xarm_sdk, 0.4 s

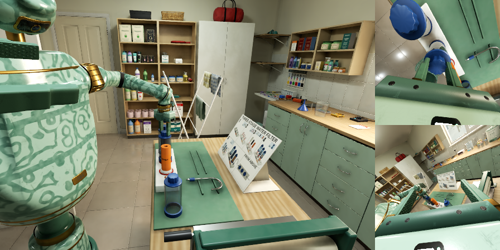R 358 -245 588, 45 89 -7, 82 -44 -36, 110. L 266 485 224, 1 2 -100, 90 -43 0, 39. Base. Camera 578 -452 608, -19 93 -33, 98 21 2
right.set_servo_cartesian([358.1, -245.2, 588.4, -101.4, -68.3, -16.3])
right.set_gripper_position(850)
left.set_servo_cartesian([266.2, 485.3, 223.8, -179.8, -1.3, 64.6])
left.set_gripper_position(298)
base.move(0.0, 0.0, 0.0)

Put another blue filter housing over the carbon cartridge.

right.set_servo_cartesian([357.6, -246.2, 588.3, -101.2, -68.3, -16.4])
left.set_servo_cartesian([264.4, 482.2, 223.2, -178.6, -0.8, 56.0])
left.set_gripper_position(399)
base.move(-0.1, 0.0, 0.0)
